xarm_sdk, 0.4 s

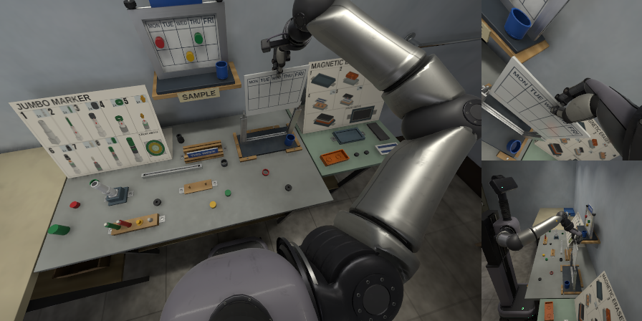R 570 -227 1127, 0 -7 -100, 100 -5 0, 0, tips 14 33 104, 21 44 106, 6 44 105, -8 37 46. Base. Head -12 59. Camera 118 -16 1410, 50 -10 -86, -20 -98 0
arm.set_servo_cartesian([569.8, -227.5, 1126.7, 180.0, 3.8, 87.1])
arm.set_gripper_position(0)
arm.move_thumb(13.7, 32.6, 103.8)
arm.move_index(21.4, 43.7, 105.8)
arm.move_middle(5.9, 44.5, 105.3)
arm.move_ring(-8.4, 36.6, 46.4)
base.move(0.0, 0.0, 0.0)
head.move(-11.8, 58.9)

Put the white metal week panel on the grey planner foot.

arm.set_servo_cartesian([571.1, -227.7, 1123.5, 180.1, 4.1, 88.5])
arm.move_thumb(16.5, 48.4, 97.1)
arm.move_index(17.9, 35.1, 102.0)
arm.move_middle(4.8, 36.6, 101.3)
arm.move_ring(-8.3, 36.6, 46.3)
base.move(0.0, -0.2, 0.0)
